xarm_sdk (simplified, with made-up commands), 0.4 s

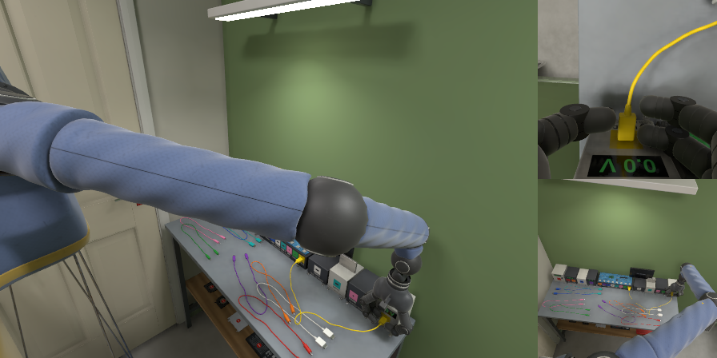R 723 -771 45, -2 7 -100, 13 99 7, 20, tips 0 -22 159, 15 21 160, -15 21 160. Base. Camera 37 -882 814, 69 60 -41, 66 -75 1
arm.set_servo_cartesian([723.1, -771.2, 44.9, 176.2, -1.8, 172.8])
arm.set_gripper_position(113)
arm.move_thumb(0.0, -22.2, 159.0)
arm.move_index(15.2, 20.6, 160.3)
arm.move_middle(-15.2, 20.6, 160.0)
base.move(0.0, 0.0, 0.0)

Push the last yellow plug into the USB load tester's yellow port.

arm.set_servo_cartesian([688.8, -750.5, 78.0, 177.4, -1.0, 170.5])
arm.set_gripper_position(108)
arm.move_thumb(0.0, -21.2, 158.7)
arm.move_index(15.2, 20.6, 160.5)
arm.move_middle(-15.2, 20.3, 160.1)
base.move(0.1, 0.0, 0.0)
